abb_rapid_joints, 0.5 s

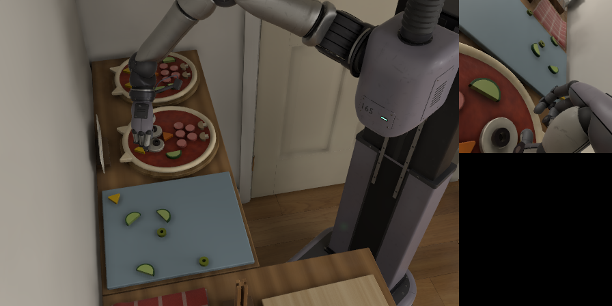R joints 130 44 -25 80 44 -49 -126, 441 -427 51, 0 0 -100, 72 70 0, 14, tips 14 21 91, 15 58 92, 5 37 62, -8 34 55. Torso joints 824. Base. Camera 929 390 987, -48 -50 -72, -73 68 1
MoveAbsJ [130.0,43.9,-24.8,80.0,44.4,-49.3,-126.4], vmax, fine, tool0;
g_MoveTo 14.4;
Set_thumb [14.1,20.5,90.6];
Set_index [14.6,58.3,91.7];
Set_middle [5.4,36.7,62.0];
Set_ring [-8.1,33.9,55.1];
Set_torso [824.3];
Set_base [0.0,0.0,0.0];

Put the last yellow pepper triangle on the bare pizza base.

MoveAbsJ [118.1,29.1,-13.2,73.0,62.8,-27.7,-99.7], vmax, fine, tool0;
g_MoveTo 14.2;
Set_thumb [14.6,20.5,90.0];
Set_index [14.5,58.4,91.6];
Set_middle [5.4,36.5,61.2];
Set_ring [-7.9,34.2,55.2];
Set_base [0.1,0.0,0.0];
